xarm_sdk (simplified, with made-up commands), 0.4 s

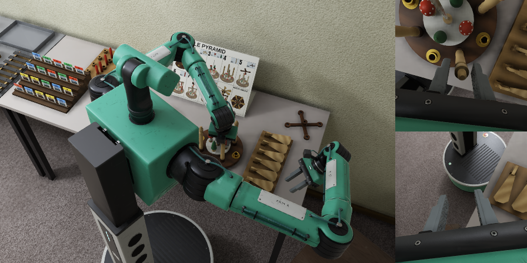R 414 -382 188, -59 37 -72, 53 85 0, 40. L 400 -46 153, 18 10 -98, 51 -86 0, 33. Base. Camera -390 -718 1473, 44 46 -77, 72 -70 -1
right.set_servo_cartesian([413.8, -381.6, 188.2, -179.8, -43.9, 147.6])
right.set_gripper_position(308)
left.set_servo_cartesian([399.7, -45.6, 153.1, 179.8, -12.1, 30.6])
left.set_gripper_position(251)
base.move(0.0, 0.0, 0.0)

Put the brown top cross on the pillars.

right.set_servo_cartesian([460.7, -355.4, 174.6, -179.8, -41.7, 136.5])
right.set_gripper_position(370)
left.set_servo_cartesian([400.6, -42.1, 222.3, 179.8, -12.2, 30.6])
